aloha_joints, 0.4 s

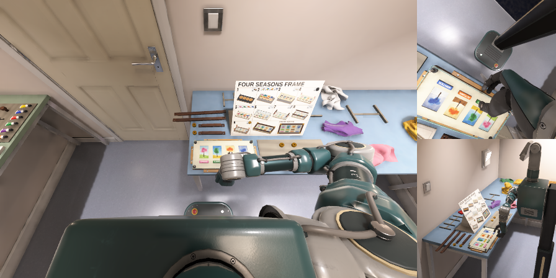R joints 48 45 -98 135 35 -86 -83, 296 -88 870, 69 -2 -73, -72 5 -69, 27, tips 14 26 124, 24 68 125, 6 68 126, -10 40 66, -21 39 59. Torso joints 793. Base. Head 0 62. Camera 116 -4 1495, 47 0 -88, 0 -100 0
[0.833, 0.781, -1.710, 2.357, 0.617, -1.502, -1.440, 0.28, 0.014, 0.026, 0.124, 0.024, 0.068, 0.125, 0.006, 0.068, 0.126, -0.010, 0.040, 0.066, -0.021, 0.039, 0.059, 0.793, 0.000, 0.000, 0.000, 0.001, 1.081]

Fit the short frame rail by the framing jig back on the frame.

[0.924, 0.755, -1.454, 2.171, 1.116, -1.502, -1.330, 0.32, 0.015, 0.024, 0.124, 0.024, 0.070, 0.125, 0.006, 0.070, 0.126, -0.010, 0.040, 0.066, -0.021, 0.039, 0.060, 0.793, 0.000, 0.000, 0.000, 0.000, 1.081]
